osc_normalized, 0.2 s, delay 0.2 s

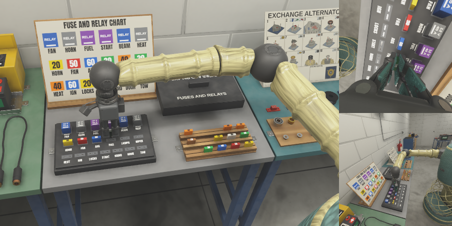R 799 103 878, 0 0 -100, 90 -43 0, 8. Base. Camera 109 450 1747, 53 -46 -71, -60 -79 6

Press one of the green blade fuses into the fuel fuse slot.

[-0.003, 0.002, -0.029, 0.000, 0.000, 0.000, 1.00, 0.000, 0.000, 0.000]
